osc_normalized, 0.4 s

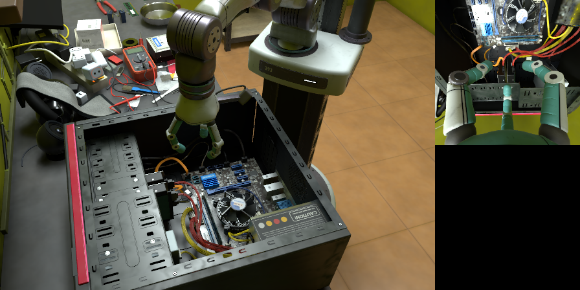R 545 -14 223, -1 0 -100, 98 21 -1, 51, tips 0 -32 123, 28 16 123, -28 16 123. Camera 1011 259 745, -64 -32 -70, -46 89 1

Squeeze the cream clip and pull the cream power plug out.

done
